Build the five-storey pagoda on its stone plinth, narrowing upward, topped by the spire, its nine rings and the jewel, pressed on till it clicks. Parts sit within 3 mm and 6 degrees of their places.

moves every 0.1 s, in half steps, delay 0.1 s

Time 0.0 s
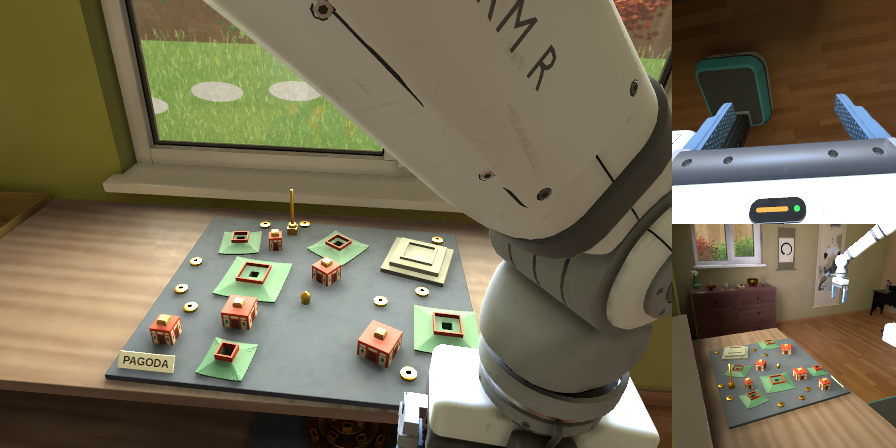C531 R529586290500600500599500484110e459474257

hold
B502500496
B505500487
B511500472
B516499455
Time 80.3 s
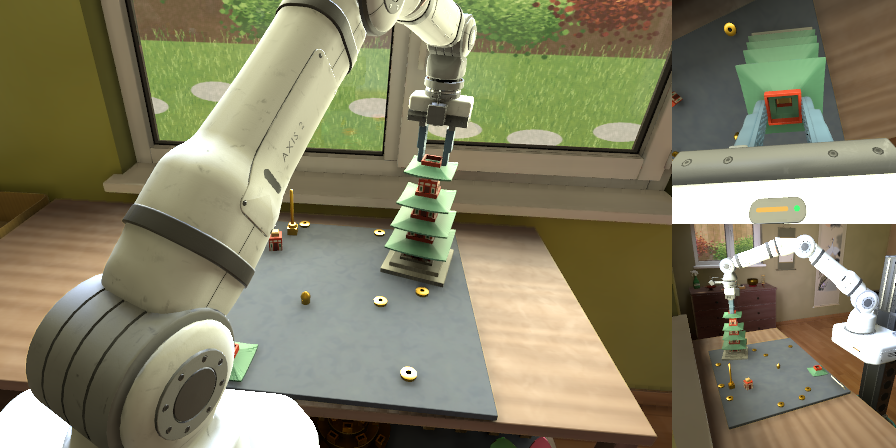C531 R549590454500600500593500463037e504507376

R499510499
R499510499
R500510500
R500508500
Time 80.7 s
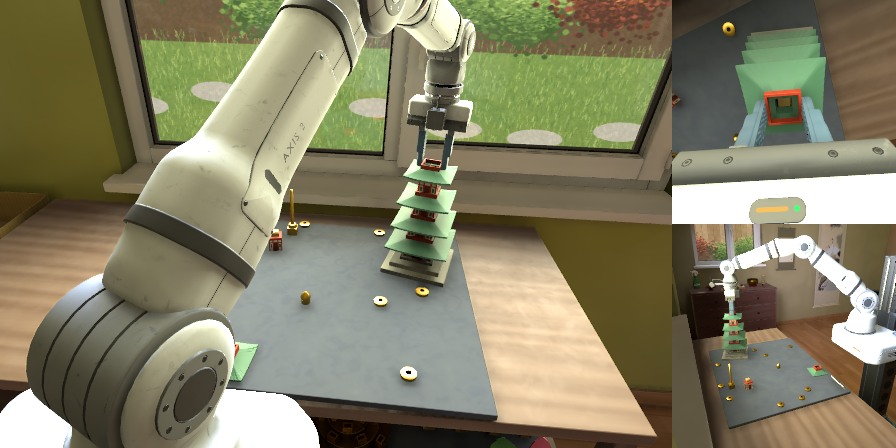C531 R549592454499600499593500463037e505507376

R500506500
hold
hold
R500500500500500500511
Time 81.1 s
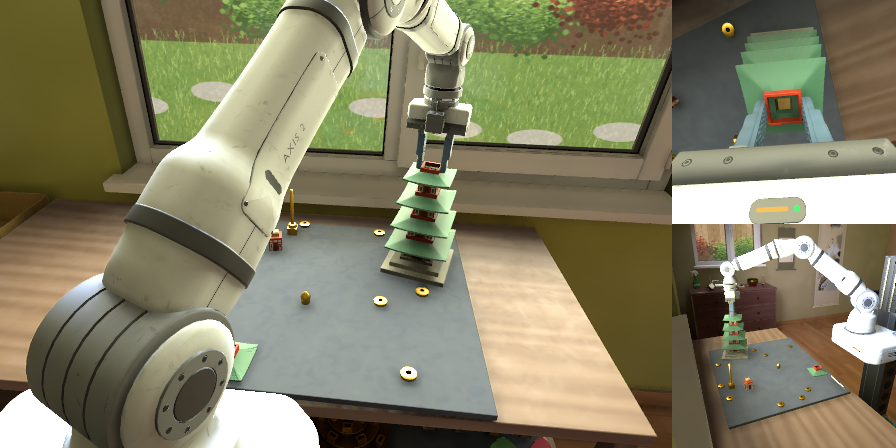C531 R549593454500600500593500463037e505508376

hold
hold
hold
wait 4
R500496500
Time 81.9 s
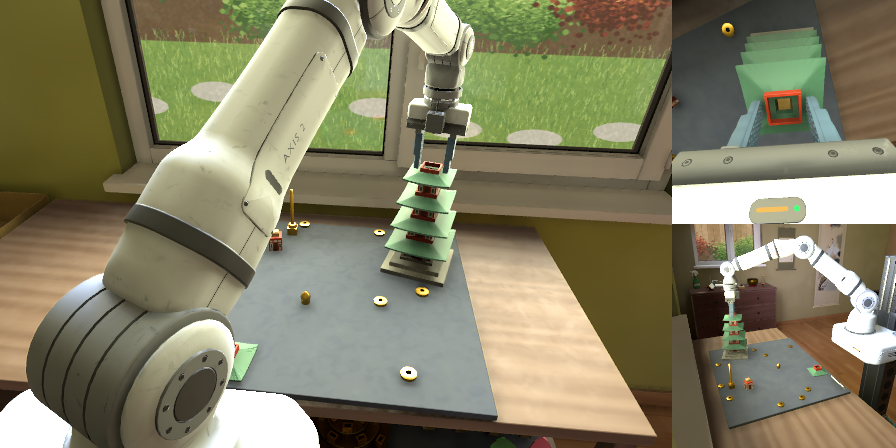C531 R549593454500600500593500463048e505508376

R500482500
R496466498500498500500
R474452504500492500500
R447452507500488500496
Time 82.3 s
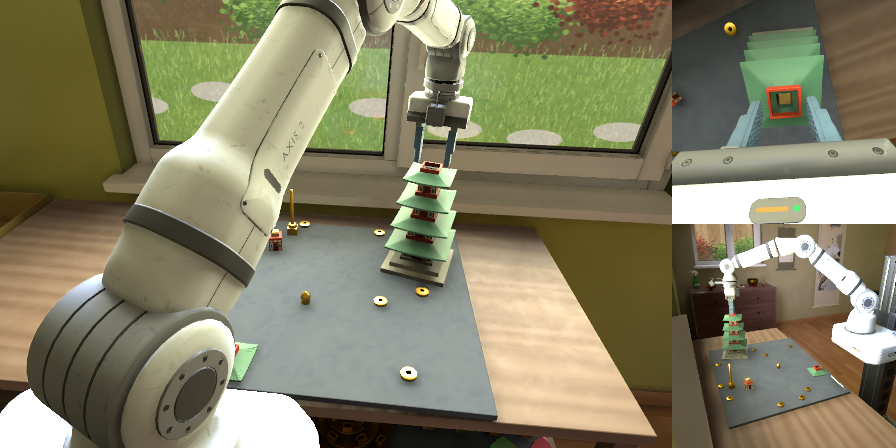C531 R547587454500600500594500465048e503506375

R418478513500486500500
R398508515500486500500
R393532517500486500500
R394542516500484500500
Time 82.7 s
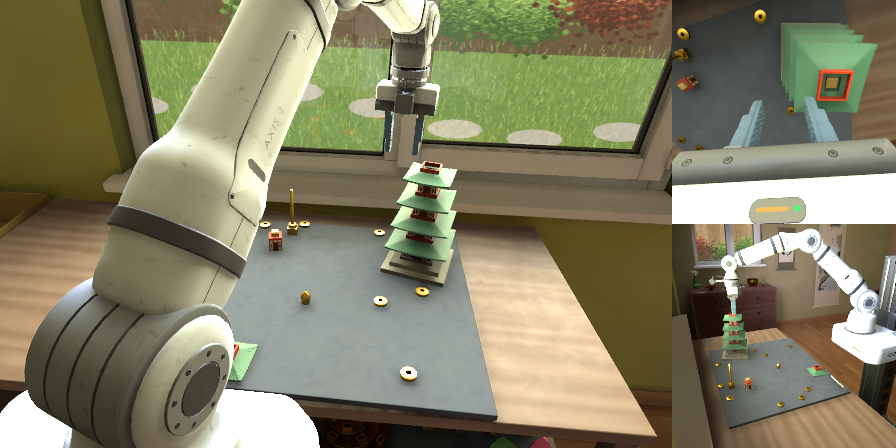C531 R528587457500600500597500475044e493500375

R398550515500484500500
R400554516500484500500
R401558515500484500500
R404562515501484501500
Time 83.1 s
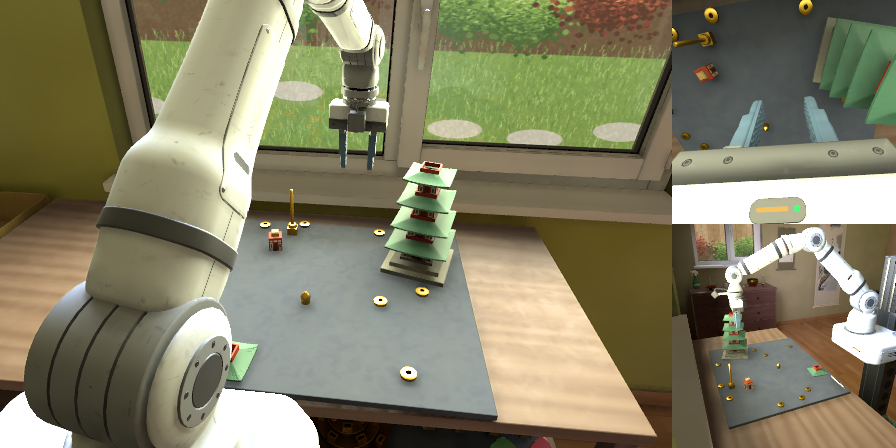C531 R509597460501600499599499485044e486500377

R406564514501484501500
R408566514500484500500
R408568514500484500500
R411570514500484500500
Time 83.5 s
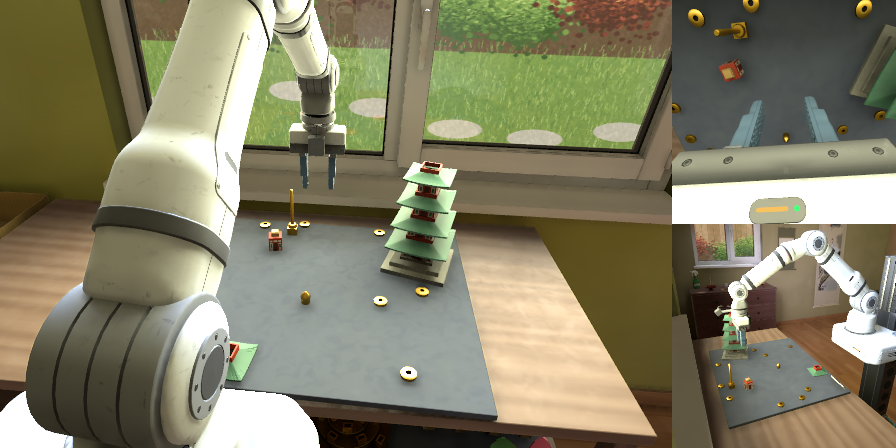C531 R489610463501600500600499497044e478503382

R416574513501486501500
R420576512501486501500
R433574509500486500500
R448568508500488500500
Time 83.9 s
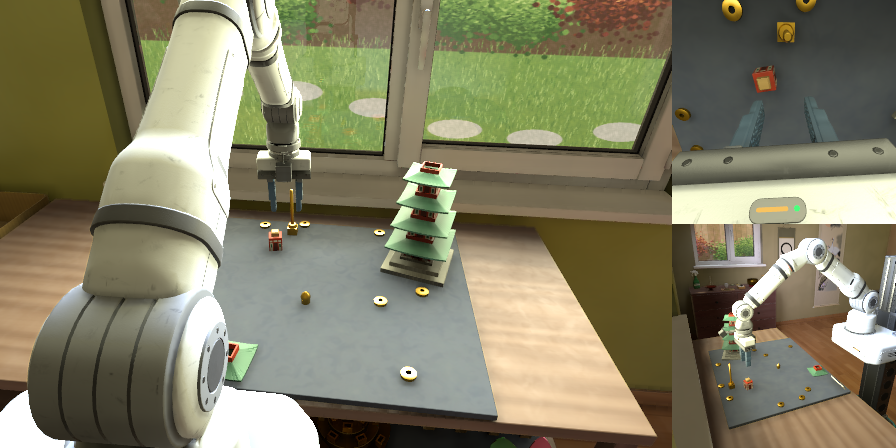C531 R472626465500600500600500507044e470510389

R470552505500492500500
R489534502
R497514500501498501500
hold
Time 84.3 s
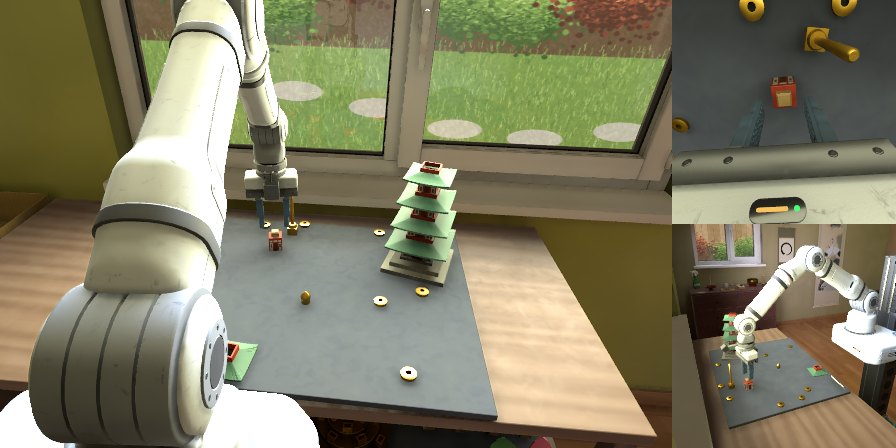C531 R466636466501600499599499512044e466517394

R501498499
hold
hold
hold
R500512500
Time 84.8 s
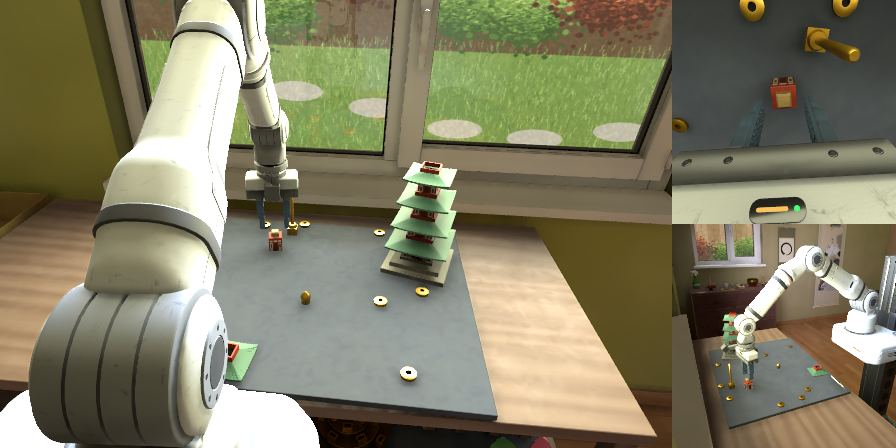C531 R467636466500600500599500513044e466517394

R500528500
R500544500
R500550500
R500540500
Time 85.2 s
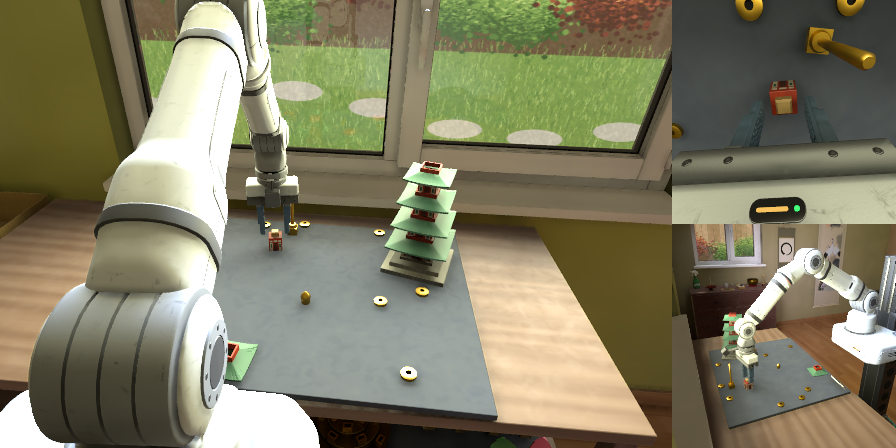C531 R466643466500600500599500513044e466522396

R500524500
R500510500
hold
hold
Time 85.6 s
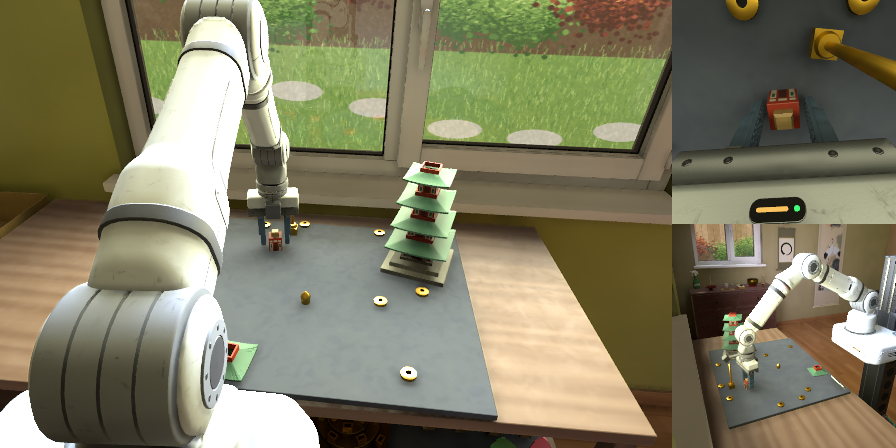C531 R466648466500600500599500513044e466525398

R500498500500500500481
hold
hold
hold
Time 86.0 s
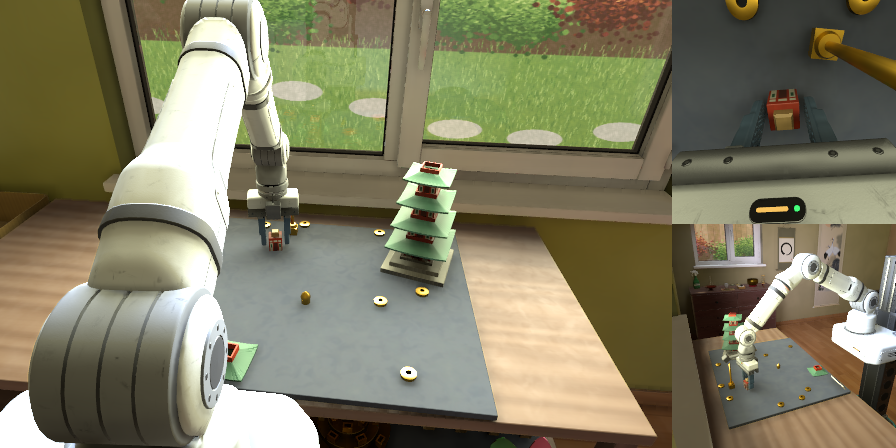C531 R466648466500600500599500513033e466525397

hold
hold
hold
R500500500500500500494
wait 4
R500484500
R501466499500502500500
R511438498500506500500
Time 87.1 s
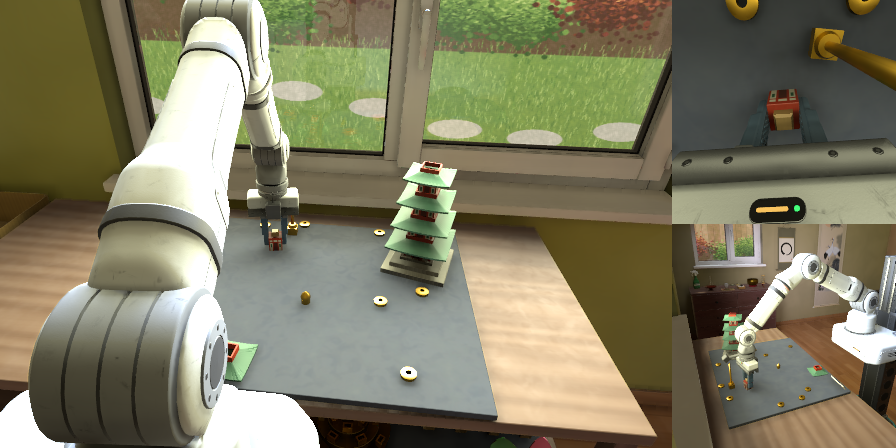C531 R466647466500600500599500513029e466524397

R526418496500510500500
R542408493500514500500
R555410489500514500500
R564414488499514499500
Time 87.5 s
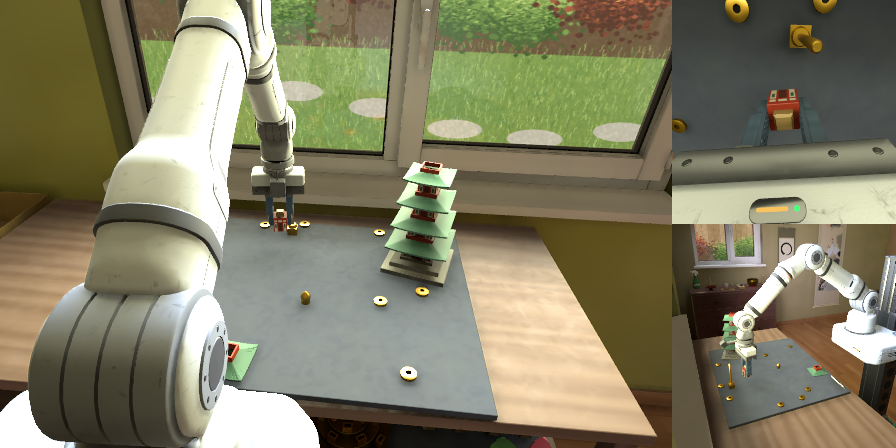C531 R473629465500600500600500505029e470511390

R570420489499514499500
R576426489500514500500
R580430488500514500500
R584432487500514500500
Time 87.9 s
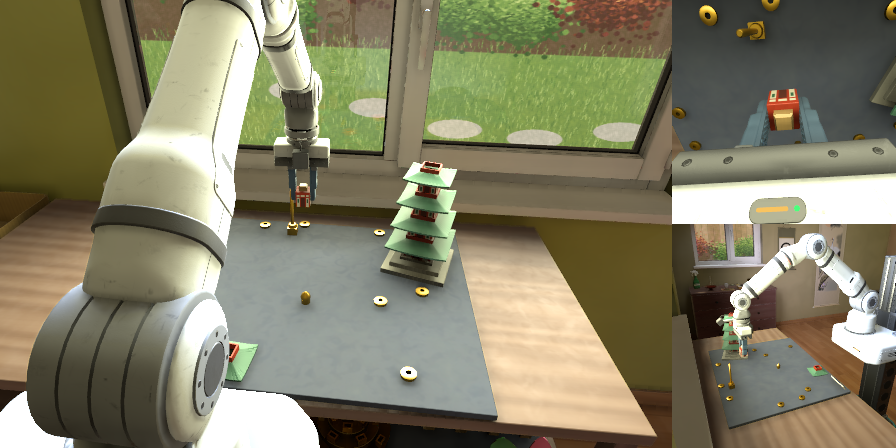C531 R488613463500600500600500495029e477504383

R584436487500514500500
R586440486500514500500
R589442486500514500500
R593446485499514499500
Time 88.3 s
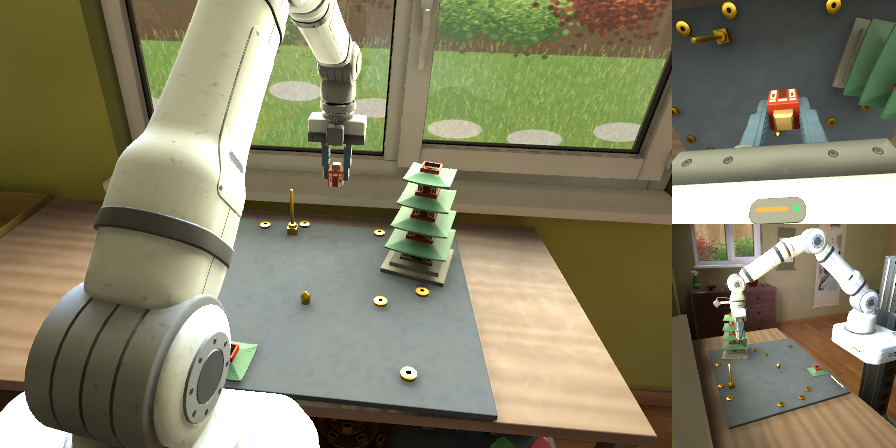C531 R504601461500600500599500486029e483501379

R594448486499514499500
R594452486500514500500
R596456485500514500500
R597462483500514500500
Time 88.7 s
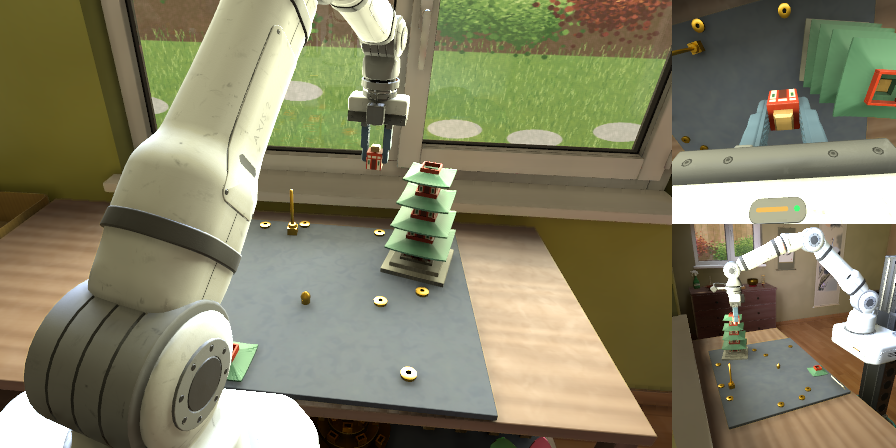C531 R526589457500600500597500474029e494500375

R597468483500514500500
R587484487500512500500
R573500489499510499500
R544514493499506499500
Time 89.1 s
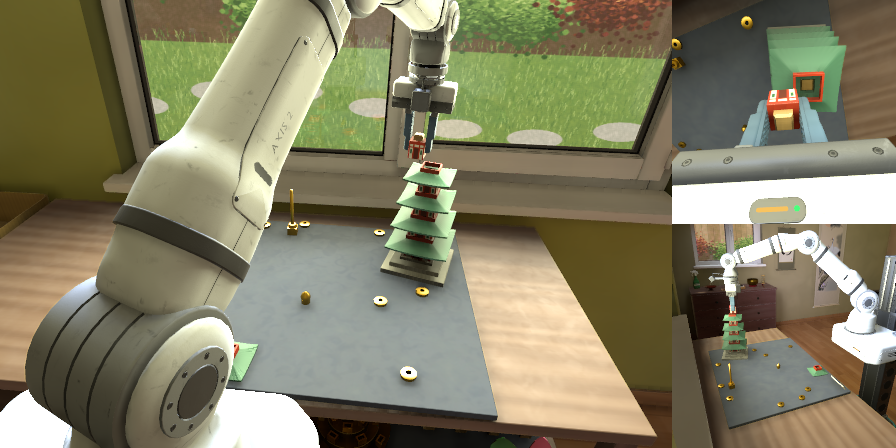C531 R545583455499600500594501465029e503505374

R519518497
R504512499501502499500
hold
hold
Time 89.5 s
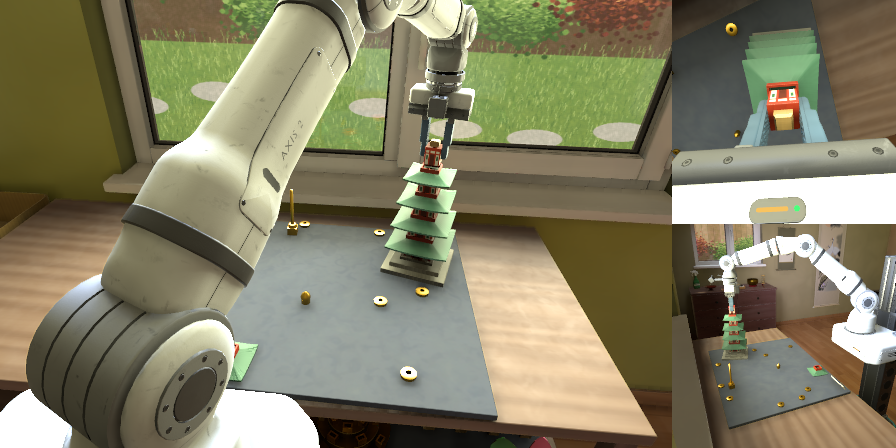C531 R549586454500600500593500463029e504506375

hold
R497502500
R497506500
R500508500
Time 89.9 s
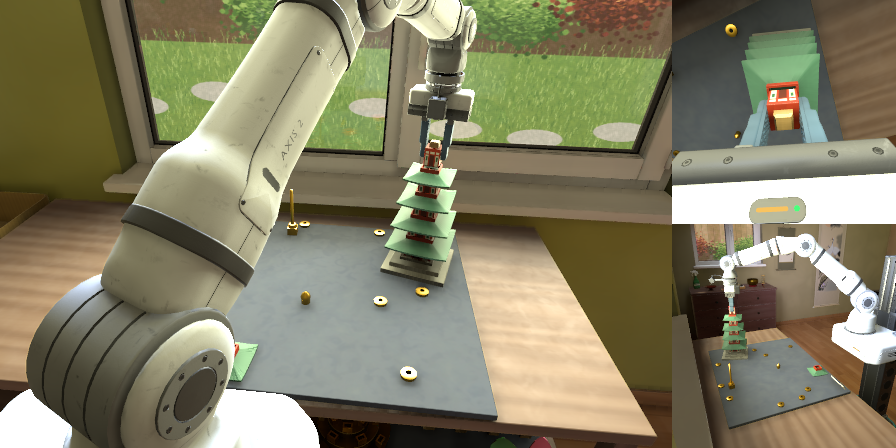C531 R549587454500600500593500463029e504506375

R500508500
R500508500
R500508500
R500510500
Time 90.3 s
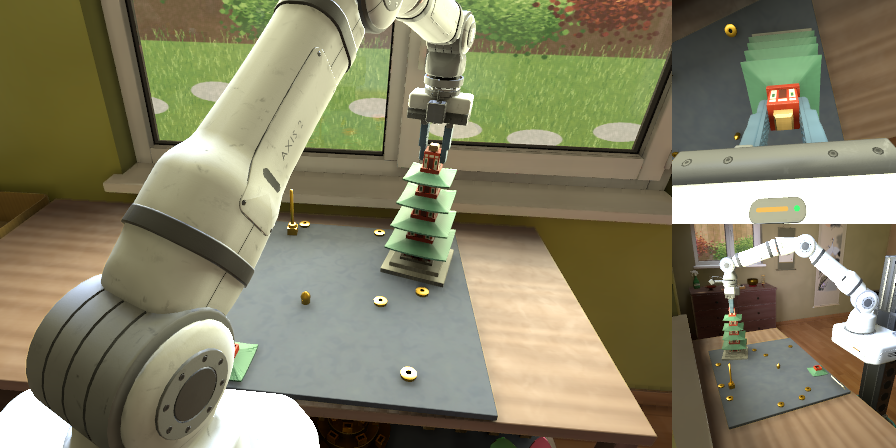C531 R549589454500600500593500463029e504506375

R500508500
R499504499
hold
hold
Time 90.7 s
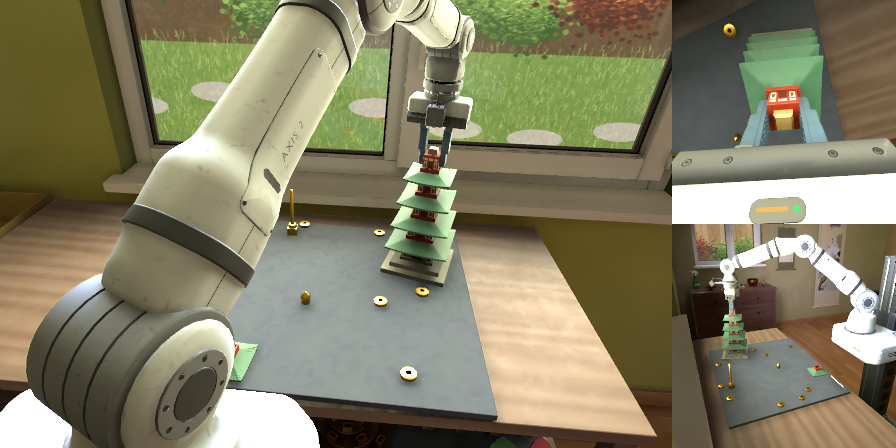C531 R549590454500600500593500463029e504506375

hold
R500500500500500500511
hold
hold
hold
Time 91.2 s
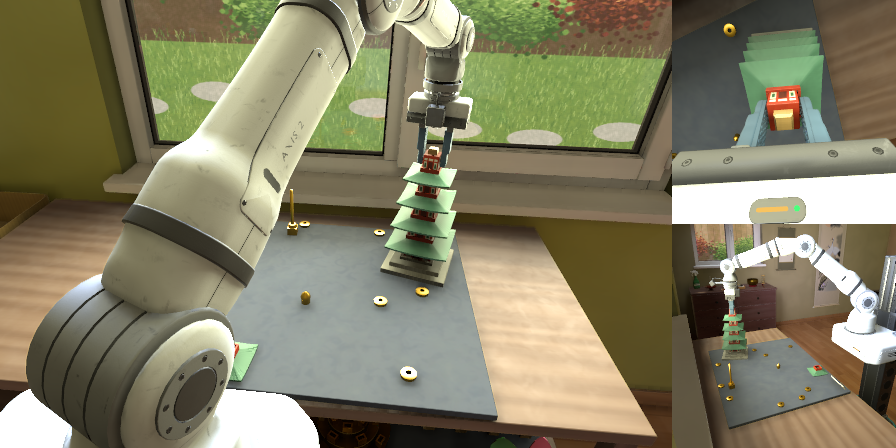C531 R549590454500600500593500463040e504507375

R501496499
R501484499
R500466500
R499450499
